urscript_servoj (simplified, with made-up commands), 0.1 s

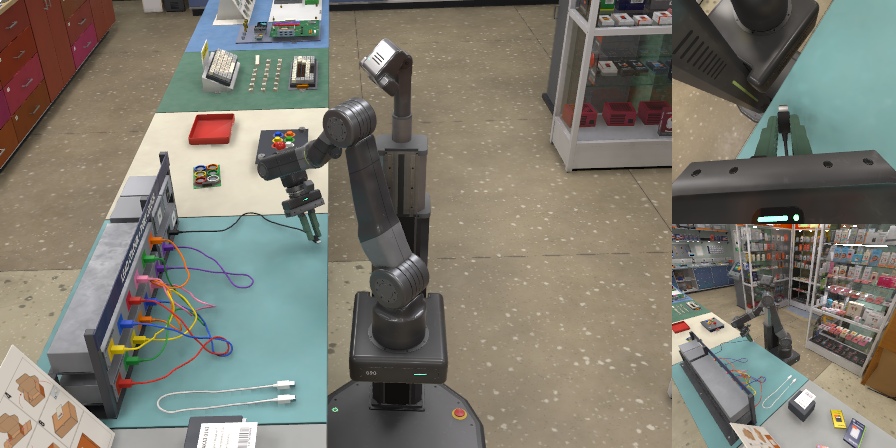R joints 126 28 91 7 90 -168, -168 -249 39, 39 33 -86, 64 -77 0, 15. Torso joints 315. Base. Camera 1596 -13 1228, -83 -8 -54, -8 100 -3
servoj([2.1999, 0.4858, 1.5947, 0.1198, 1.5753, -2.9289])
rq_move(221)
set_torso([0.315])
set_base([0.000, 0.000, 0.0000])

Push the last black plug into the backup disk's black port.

servoj([2.2543, 0.4660, 1.4692, 0.1998, 1.6968, -2.7593])
rq_move(255)
set_base([0.000, 0.000, 0.0001])
